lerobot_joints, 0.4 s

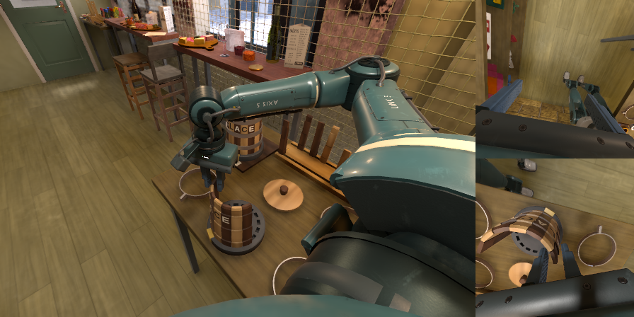R joints 91 63 -97 119 -92 85 -60, 390 -257 1027, 0 0 -100, 90 44 0, 24. L joints -6 125 22 95 126 -100 17, 372 411 1296, 0 0 -100, 0 -100 0, 110. Torso joints 486. Base. Head -43 41. Camera 91 -58 1421, 55 -51 -66, -68 -73 0
{"right_j1.pos": 91.4, "right_j2.pos": 62.7, "right_j3.pos": -96.6, "right_j4.pos": 119.3, "right_j5.pos": -91.9, "right_j6.pos": 85.0, "right_j7.pos": -59.5, "right_grip.pos": 22, "left_j1.pos": -5.6, "left_j2.pos": 124.5, "left_j3.pos": 22.4, "left_j4.pos": 94.6, "left_j5.pos": 126.1, "left_j6.pos": -100.2, "left_j7.pos": 16.6, "left_grip.pos": 100, "t1.pos": 485.6, "forward.pos": 0.0, "left.pos": 0.0, "turn_left.pos": 0.0, "pan.pos": -43.0, "tilt.pos": 41.2}

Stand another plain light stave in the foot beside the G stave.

{"right_j1.pos": 91.7, "right_j2.pos": 62.9, "right_j3.pos": -96.3, "right_j4.pos": 119.4, "right_j5.pos": -91.6, "right_j6.pos": 85.3, "right_j7.pos": -59.6, "right_grip.pos": 24, "left_j1.pos": -5.6, "left_j2.pos": 124.6, "left_j3.pos": 22.4, "left_j4.pos": 94.6, "left_j5.pos": 126.1, "left_j6.pos": -100.2, "left_j7.pos": 16.6, "left_grip.pos": 100, "t1.pos": 485.8, "forward.pos": 0.0, "left.pos": 0.0, "turn_left.pos": 0.0, "pan.pos": -42.9, "tilt.pos": 41.2}
